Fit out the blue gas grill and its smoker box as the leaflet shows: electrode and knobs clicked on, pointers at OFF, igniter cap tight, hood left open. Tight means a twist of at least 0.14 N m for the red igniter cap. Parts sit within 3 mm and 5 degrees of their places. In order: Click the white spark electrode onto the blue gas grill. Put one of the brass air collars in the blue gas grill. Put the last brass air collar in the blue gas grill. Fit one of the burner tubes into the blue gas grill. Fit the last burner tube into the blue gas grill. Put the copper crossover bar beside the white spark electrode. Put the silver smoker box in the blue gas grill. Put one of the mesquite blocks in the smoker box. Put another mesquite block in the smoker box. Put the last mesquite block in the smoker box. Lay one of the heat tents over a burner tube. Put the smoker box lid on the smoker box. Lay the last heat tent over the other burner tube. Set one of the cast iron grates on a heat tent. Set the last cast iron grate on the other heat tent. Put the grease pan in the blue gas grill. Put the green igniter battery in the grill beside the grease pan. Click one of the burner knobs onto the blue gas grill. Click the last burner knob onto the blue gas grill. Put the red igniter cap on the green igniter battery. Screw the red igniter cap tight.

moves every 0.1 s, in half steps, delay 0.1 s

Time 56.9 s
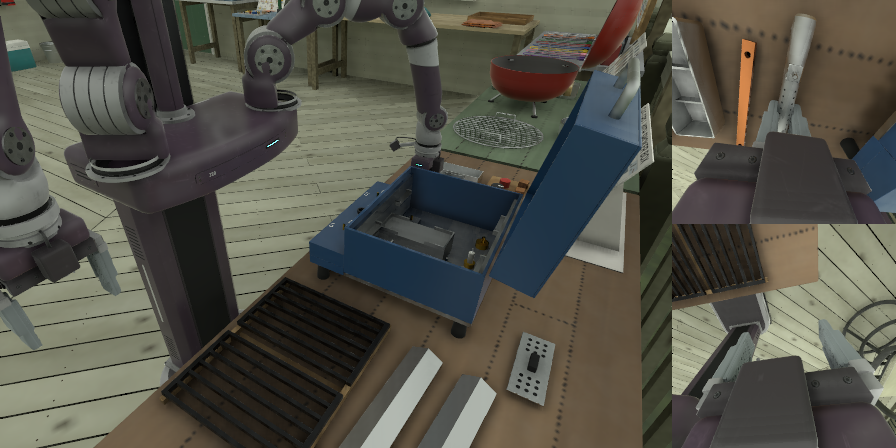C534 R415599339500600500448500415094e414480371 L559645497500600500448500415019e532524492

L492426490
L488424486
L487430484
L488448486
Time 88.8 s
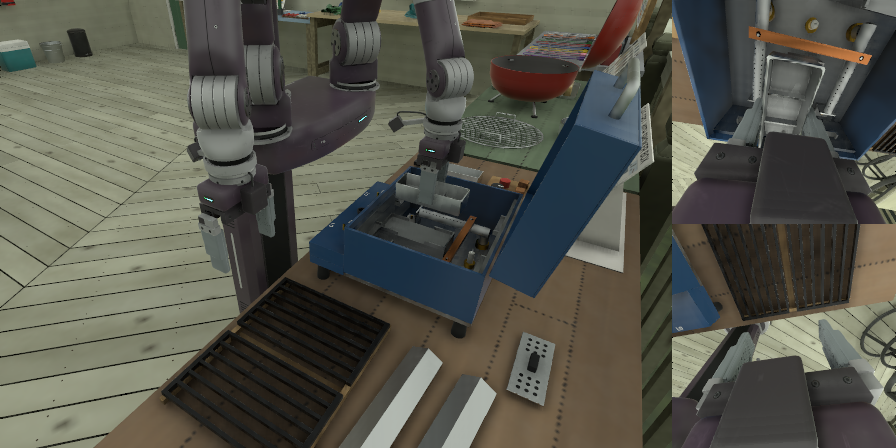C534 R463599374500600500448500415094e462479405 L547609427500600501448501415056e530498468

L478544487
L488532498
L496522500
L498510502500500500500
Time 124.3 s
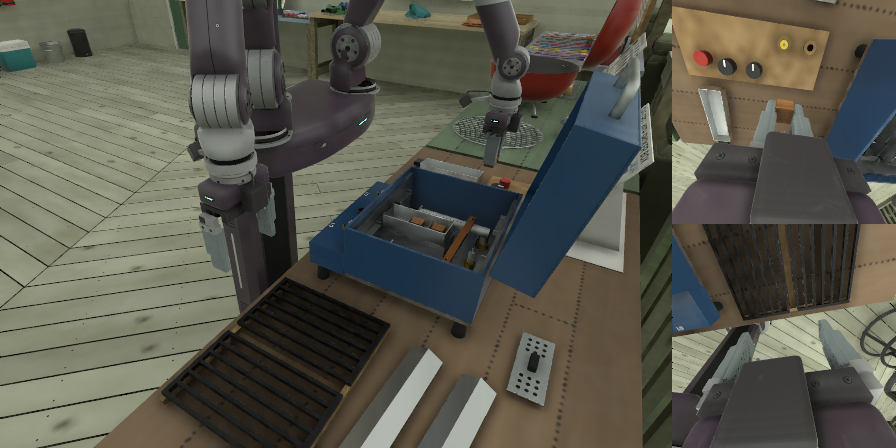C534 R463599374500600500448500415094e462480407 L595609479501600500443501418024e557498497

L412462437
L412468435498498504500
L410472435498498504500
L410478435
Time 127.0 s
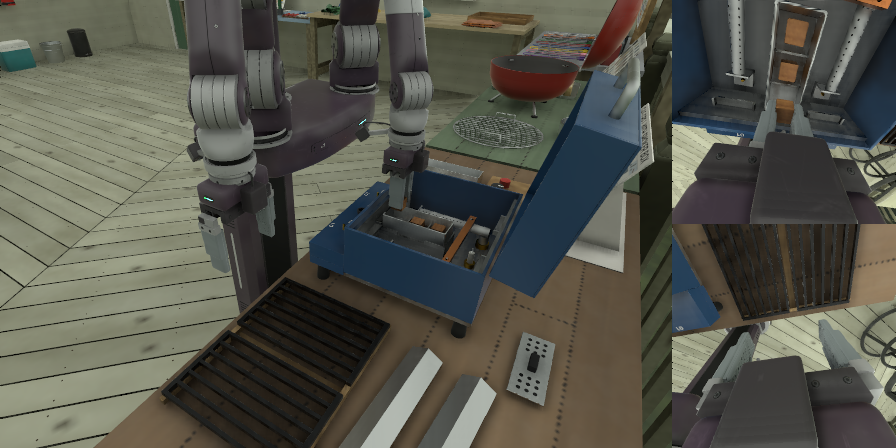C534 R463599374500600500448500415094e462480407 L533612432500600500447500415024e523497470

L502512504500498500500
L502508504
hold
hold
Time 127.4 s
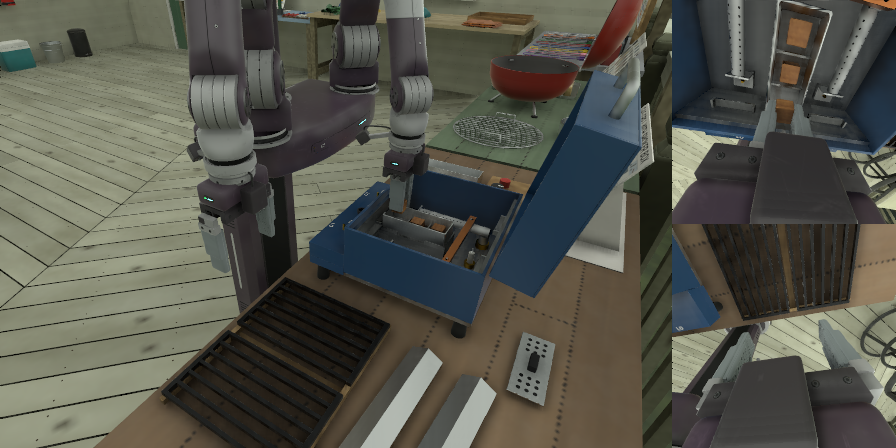C534 R463599374500600500448500415094e462480407 L534614432500600500448500415024e523499469

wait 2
L498500502
L498502502
L498508502
L500514502
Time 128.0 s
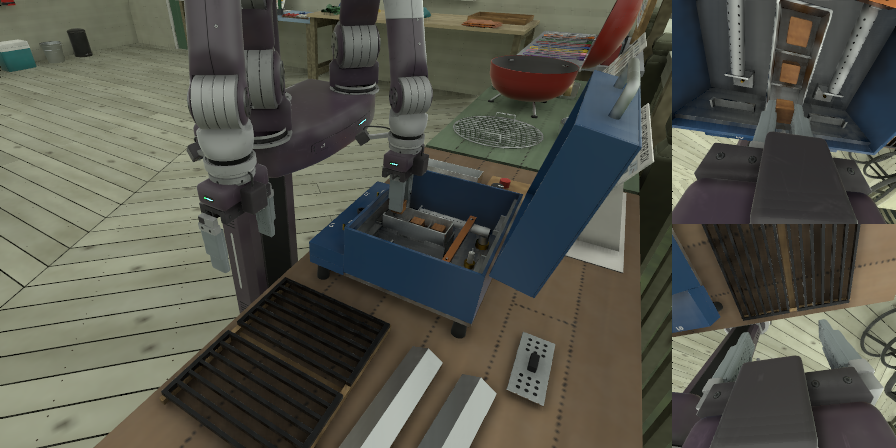C534 R463599374500600500448500415094e462480407 L533614432500600500448500415024e523499469

L500526502498500498500
L500532502
L500530502
L500522502
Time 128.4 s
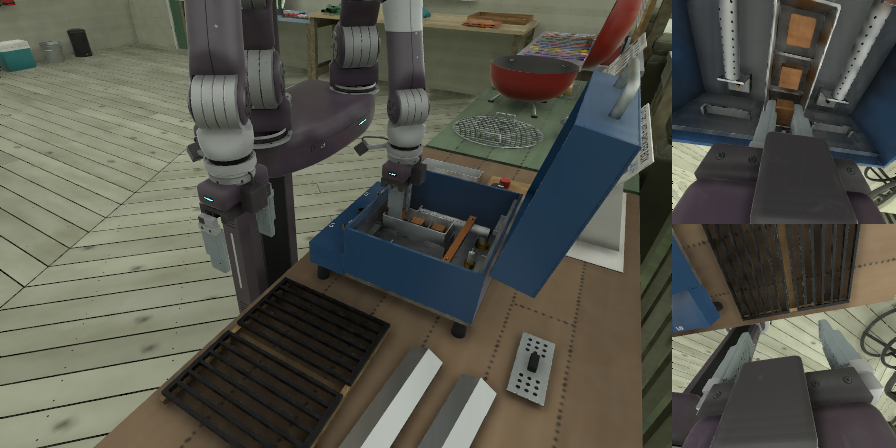C534 R463599374500600500448500415094e462480407 L533620432501600500448500415024e524502466

L500510502
L500502502
hold
hold
L500498502500500500510
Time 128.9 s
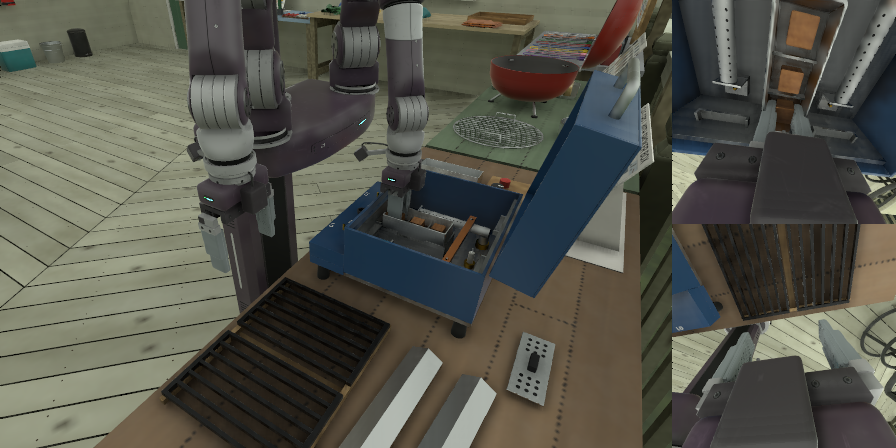C534 R463599374500600500448500415094e462480407 L533623432501600499448500415024e524504465

L500498502500500500505
hold
L500500502500500500497
hold
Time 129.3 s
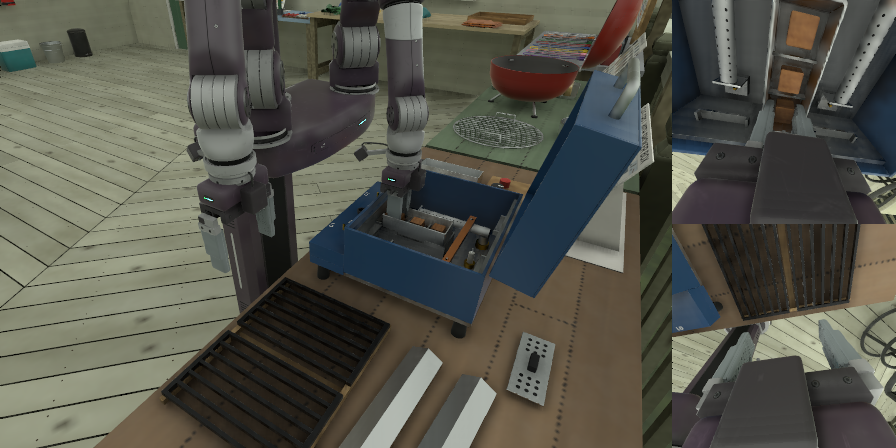C534 R463599374500600500448500415094e462480407 L533623432501600500448500415028e524504465

hold
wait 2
R516506493500488500486 L500486504
R537516481500476500500 L500474502
R557528470500462498500 L502464502
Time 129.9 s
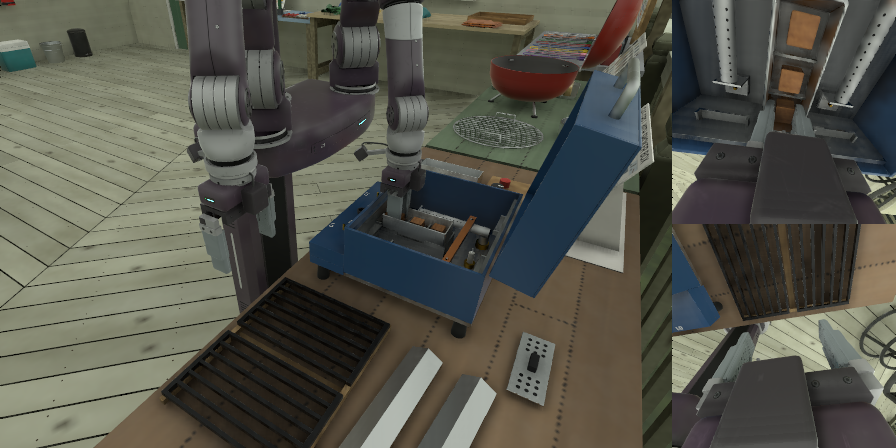C534 R464599373500600500451500413094e463481406 L533622432501600500448500415028e524504465

R573536462498450498500 L504454506
R583540457498444498500 L513444530
R588540453498442496500 L524440559
R590538453498440496500 L535450583
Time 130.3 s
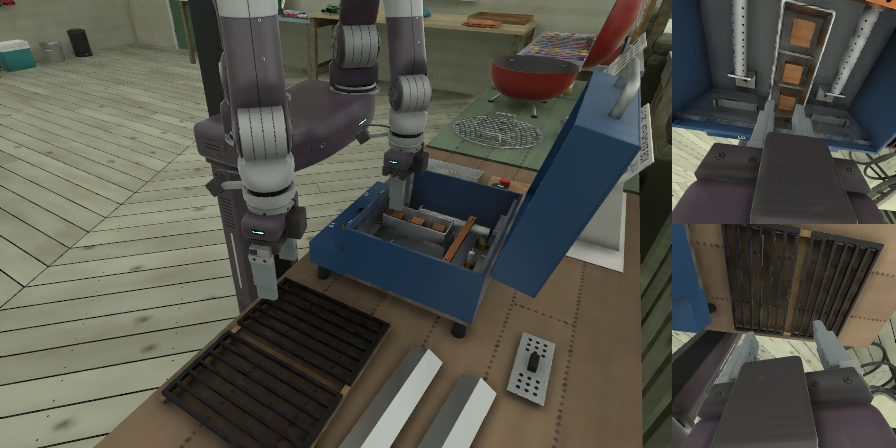C534 R479607365500600501483501402080e472488395 L534612434501600499448500415028e523496472

R590536453498440496500 L541464595
R590538453498440496500 L545472602
R588542453498440496500 L545474602502500500500
R588544453498438498500 L543478603e512472560
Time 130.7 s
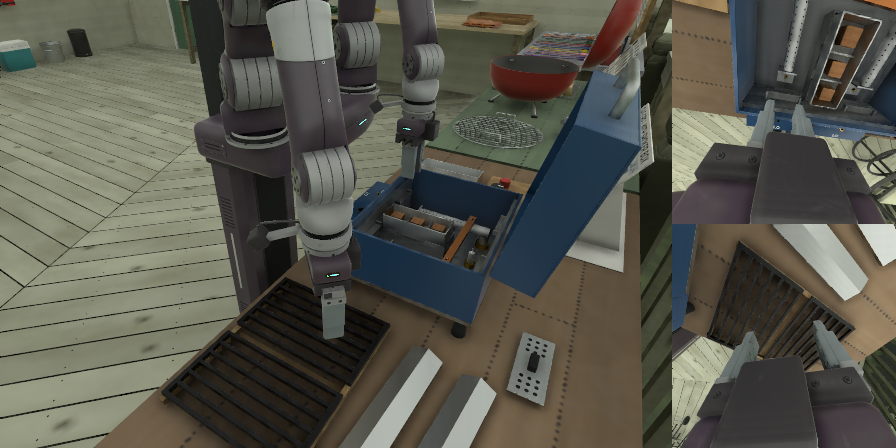C534 R500617353501600501532501405080e487502384 L544603456500600498448499415028e526486491

R586546453498438498500 L541482603
R584548455498440498500 L540488605
R575546459496446498500 L538492607
R553542472496462498500 L536494609
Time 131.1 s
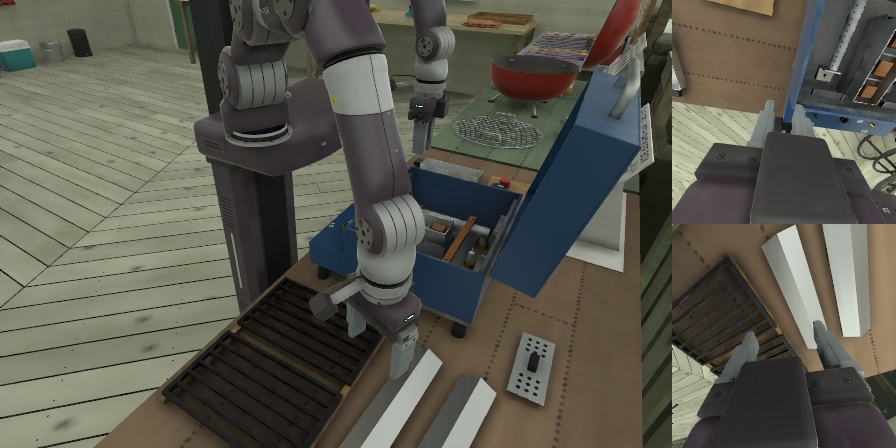C534 R517626344500600502566502425080e496513379 L551600475500600498448498415028e527482501

R529538485496478498500 L534496609
R514530492 L534498609
R504520498 L532500609
R500510502 L530500611
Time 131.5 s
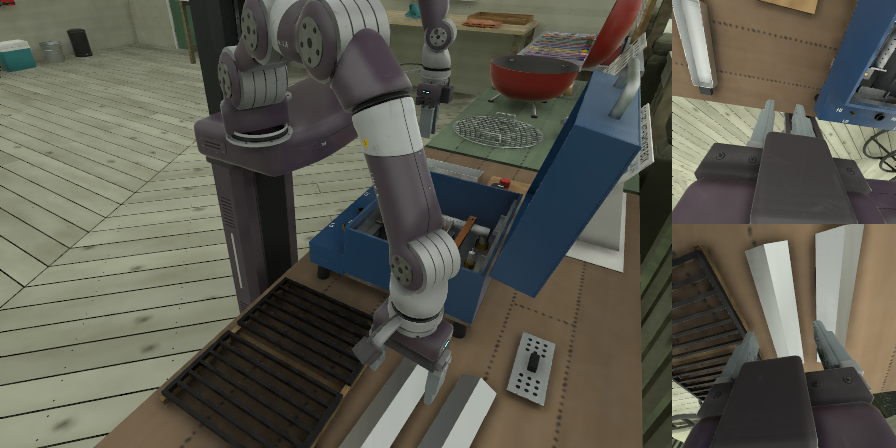C534 R525634339500600500580500440080e501523376 L559599498500600498448498415028e528480511

R500502502500500500500 L526498613
L524498613
L522500613
L518500607
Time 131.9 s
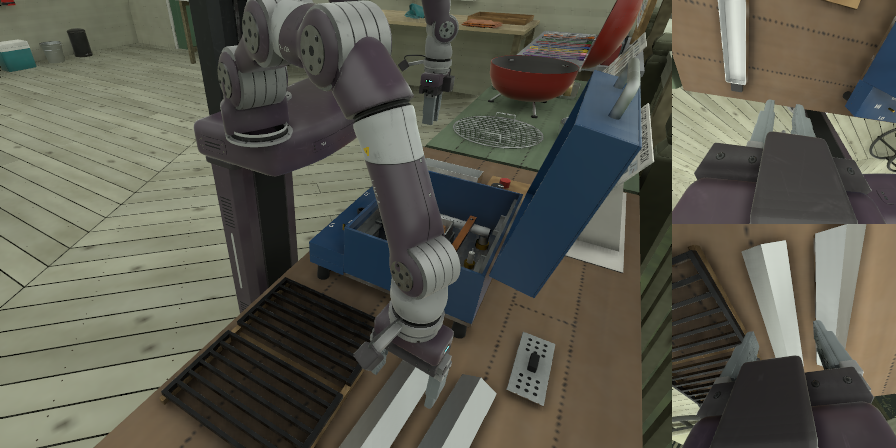C534 R525636339500600500580500440080e502524376 L564599521500600498448498415028e531481519

L515500595
L510500570
L506500548
L503498526
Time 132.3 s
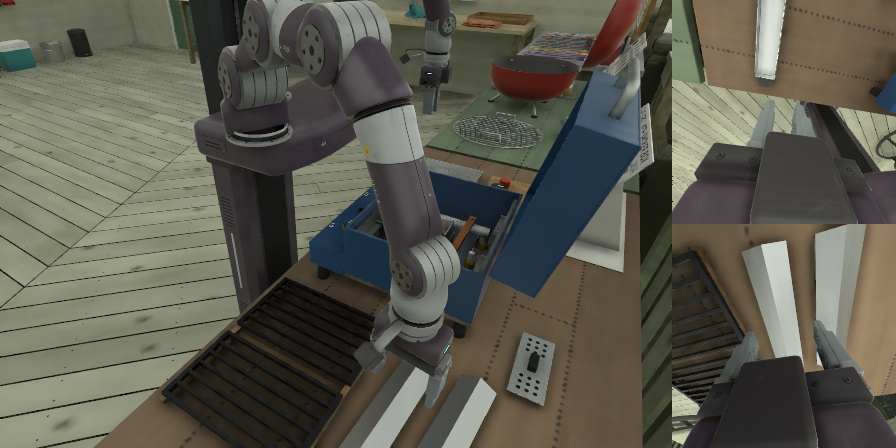C534 R525636340500600500580500440080e502524376 L567599540500600498448499415028e534482527

hold
hold
hold
R488516496
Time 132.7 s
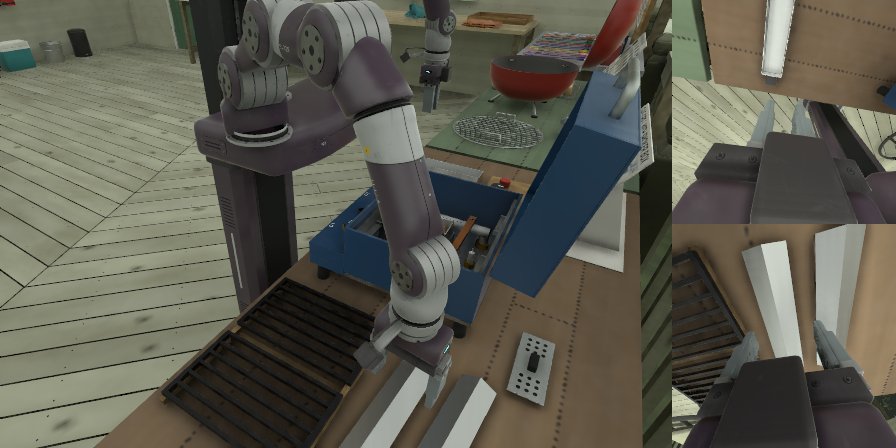C534 R525636340500600500580500440080e502524376 L568599543500600500448500415028e535482528

R478532493500498500500
R484544495
R494546498
R498542500
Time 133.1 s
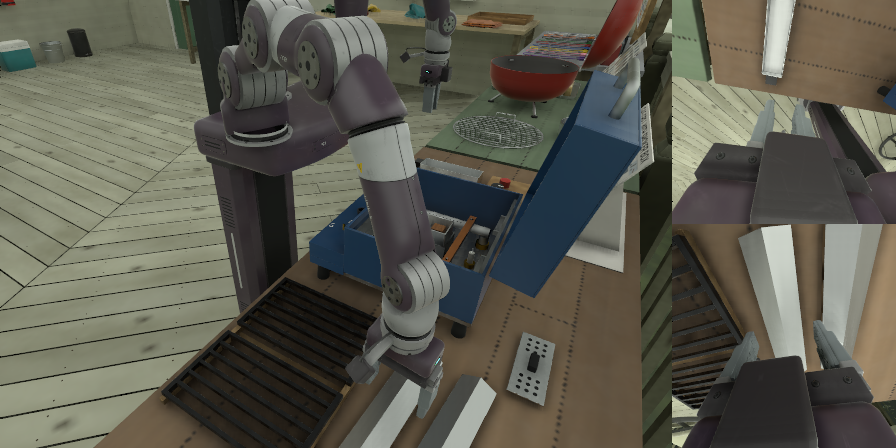C534 R522642338500600501580501440080e501529374 L568599543500600500448500415028e535482528

R498532502
R498516502
R498504502
hold
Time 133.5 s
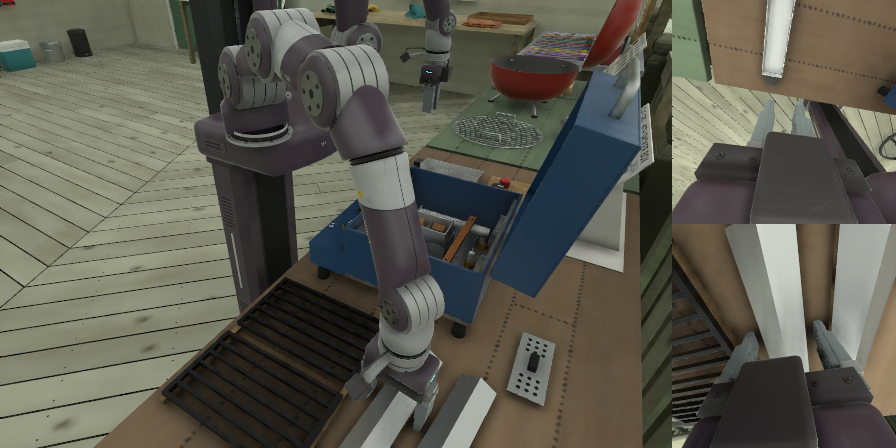C534 R522649338500600501580501440080e501536373 L568599543500600500448500415028e535482528

hold
R500498500500500500460
R500498500500500500460
R498498500498500500460
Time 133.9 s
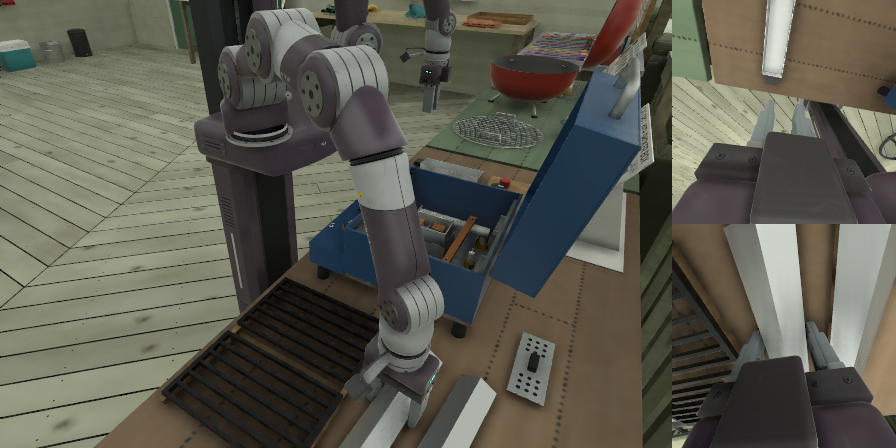C534 R522649338500600501580501440058e501536373 L568599543500600500448500415028e535482528

R498498502498500500490
R498498502500500500490
R498498500500500500490
R500498500
hold
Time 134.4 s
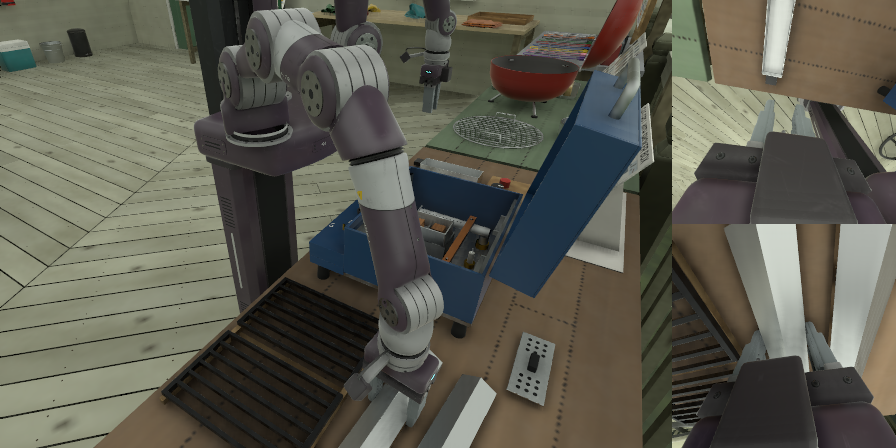C534 R522649338500600500580501440058e501536373 L568599543500600500448500415028e535482528

hold
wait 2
R498482500
R498462500
R500434502
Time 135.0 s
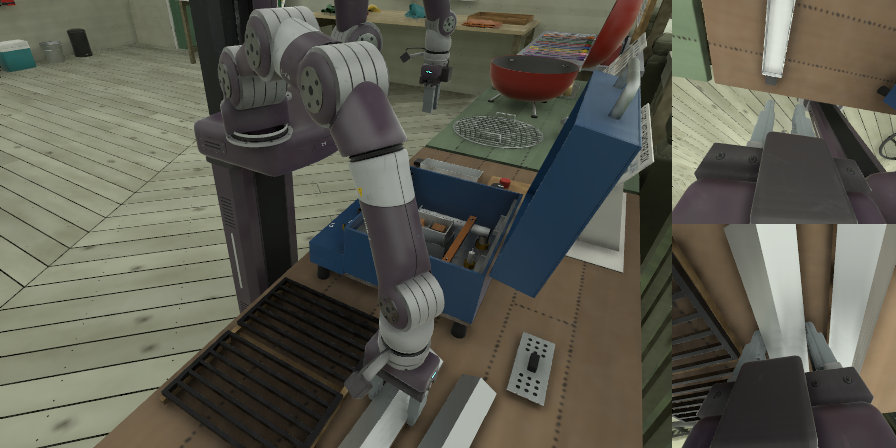C534 R522647338500600500580500440058e501535373 L568599543500600500448500415028e535482528

R502410504
R502394506
R504388510502502500500
R507390522502510500500
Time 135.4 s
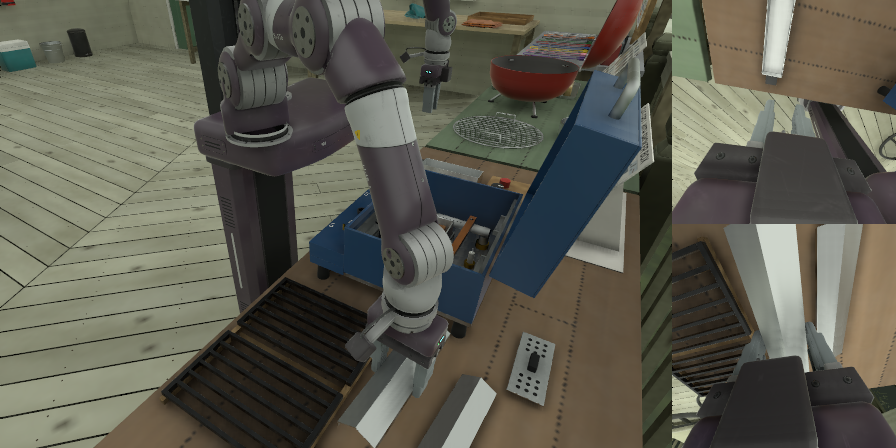C534 R522628339500600499580500440058e499520377 L568599543500600500448500415028e535482528

R513396540502518500500
R518410563502526502500
R521422579502534502500
R525434589502540502500
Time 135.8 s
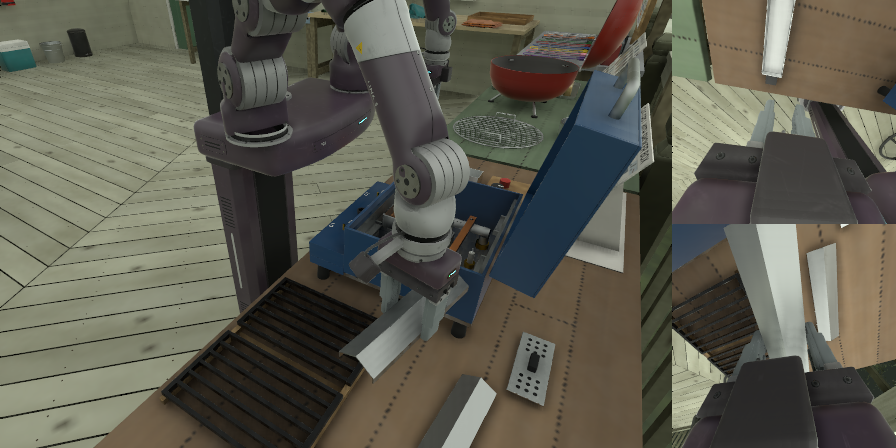C534 R525608349500600499569500428058e497503387 L568599543500600500448500415028e535482528

R527442595502542500500
R529452599502544500500
R533460603502546500500
R536470605502546502500
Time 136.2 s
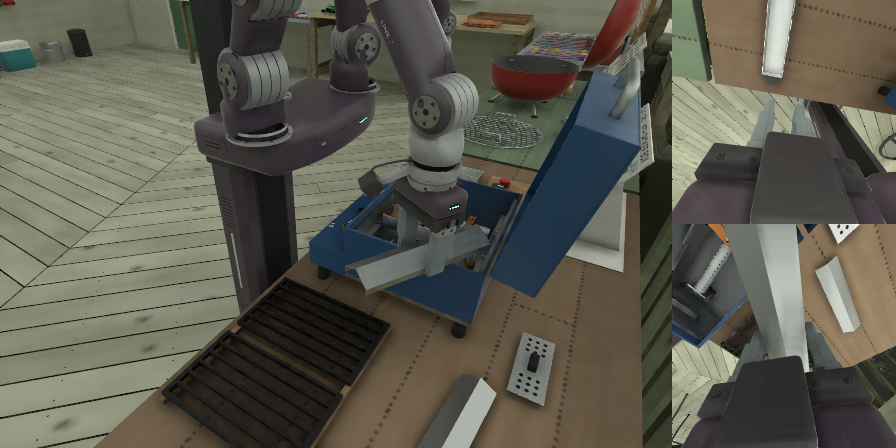C534 R532596369500600499543499410058e497491401 L568599543500600500448500415028e535482528

R540476605502546500500
R543482603502548500500
R543486603502548500500
R545488604502546500500
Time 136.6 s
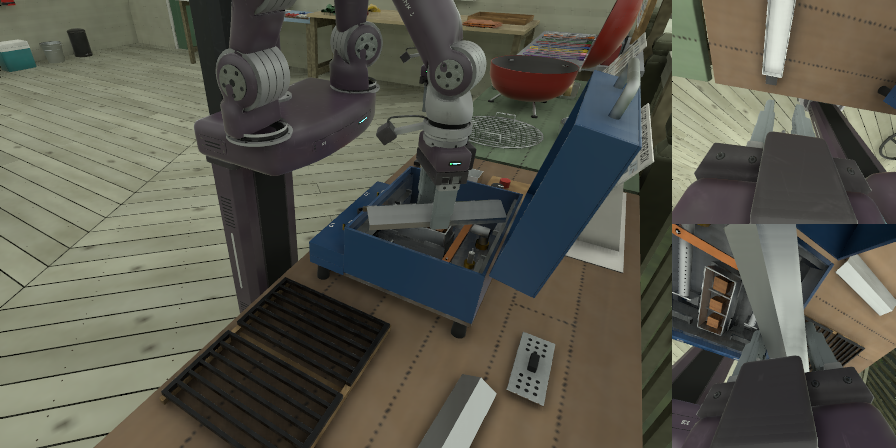C534 R541592392500600499509499400058e499486414 L568599544500600500448500415028e535482528

R547490602502546500500
R551492602502546498500
R551494602502544498500
R551498600502544500500
